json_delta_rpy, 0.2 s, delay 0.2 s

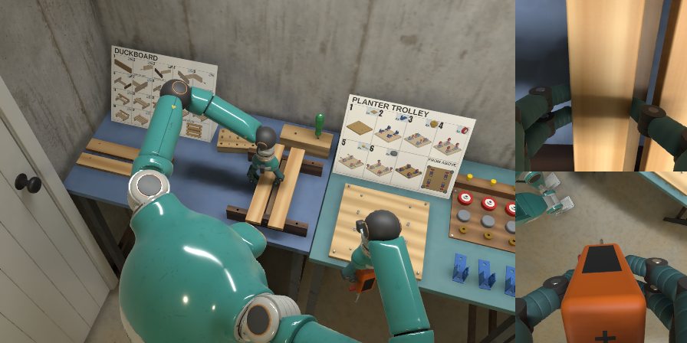R 255 -301 391, 2 0 -100, 89 -46 2, 35, tips 0 -25 144, 12 27 146, -12 28 146. L 427 211 77, 1 -1 -100, 50 -86 1, 45, tips 0 31 145, 12 -31 146, -12 -30 146. Base. Camera -256 -487 1483, 40 43 -81, 73 -69 -1

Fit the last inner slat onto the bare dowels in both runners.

{"right": {"grip": 0.16}, "left": {"position": {"x": 0.7, "y": 0.3, "z": 3.7}, "grip": 0.40, "thumb": {"thumb_x": 0.0, "thumb_y": 2.2, "thumb_z": 0.0}, "index": {"index_x": 0.0, "index_y": -3.8, "index_z": 0.2}, "middle": {"middle_x": 0.0, "middle_y": -3.8, "middle_z": 0.3}}}
